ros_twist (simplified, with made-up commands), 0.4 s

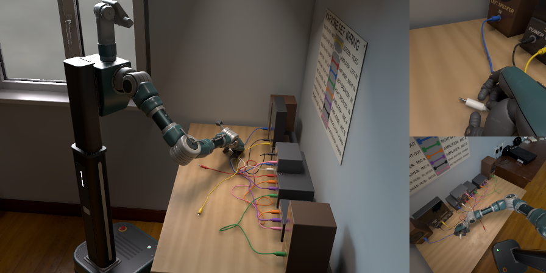R 496 -347 776, 13 48 -87, 97 -25 1, 11, tips 18 28 106, 18 65 107, 6 44 74, -10 40 66, -22 39 59. Base. Camera -944 -1343 1767, 69 56 -46, 64 -77 2

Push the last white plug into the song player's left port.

twist: {linear: {x: -0.001, y: 0.000, z: 0.007}, angular: {x: 0.00, y: 0.00, z: 0.00}}
gripper: {position: 0.004}
thumb: {thumb_x: -0.001, thumb_y: 0.012, thumb_z: 0.000}
index: {index_x: 0.000, index_y: -0.012, index_z: 0.000}
middle: {middle_x: 0.000, middle_y: 0.000, middle_z: 0.000}
ring: {ring_x: 0.000, ring_y: 0.000, ring_z: 0.000}
little: {little_x: 0.000, little_y: 0.000, little_z: 0.000}
cmd_vel: {linear: {x: 0.000, y: 0.000}, angular: {z: 0.000}}
